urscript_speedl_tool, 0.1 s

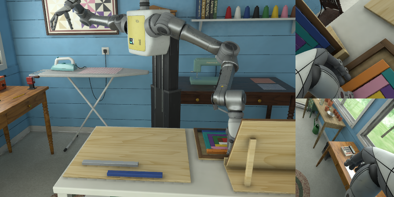R -570 57 1717, 0 100 0, -84 0 -54, 104, tips 9 -10 133, 25 112 135, 7 113 135, -11 113 131. L 363 572 987, 3 95 31, 8 -31 95, 23, tips 15 -30 134, 26 -70 136, 7 -69 135, -11 -45 66. Base. Camera 604, -1 31 95, 100 2 0

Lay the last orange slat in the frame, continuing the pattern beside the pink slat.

speedl(in_tool([0.000, 0.000, 0.000, 0.00, 0.00, 0.00]), a=5) # right
rq_move(0) # right
set_thumb([0.000, 0.000, 0.000]) # right
set_index([0.000, 0.000, 0.000]) # right
set_middle([0.000, 0.000, 0.000]) # right
set_ring([0.000, 0.000, 0.000]) # right
speedl(in_tool([-0.004, 0.019, 0.007, 0.00, 0.00, 0.00]), a=5) # left
rq_move(189) # left
set_thumb([0.000, 0.000, 0.000]) # left
set_index([0.000, 0.000, 0.000]) # left
set_middle([-0.001, -0.011, 0.007]) # left
set_ring([0.000, 0.000, 0.000]) # left
set_base([0.000, 0.000, 0.00])
